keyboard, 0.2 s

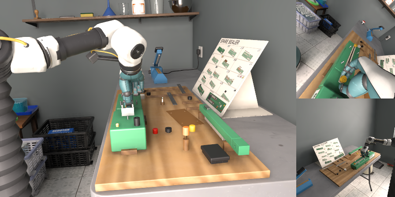R -73 227 745, 1 100 -1, -10 1 100, 19, tips 15 29 125, 23 64 126, 7 62 126, -10 40 66, -22 39 59. Base. Camera 315, -1 27 96, 100 5 0

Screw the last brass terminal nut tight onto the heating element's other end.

> d1 w1 q7 x7 thumb 0 4 0 index 0 -5 0 middle 0 1 0
